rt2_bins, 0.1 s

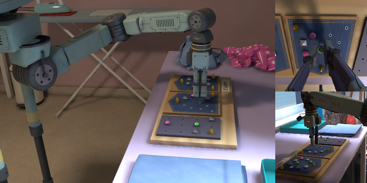R 761 122 72, 0 0 -100, -3 -100 0, 14. Camera 761 -970 556, -18 90 -40, 98 17 -6

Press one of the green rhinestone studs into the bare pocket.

0 128 128 128 128 128 128 255
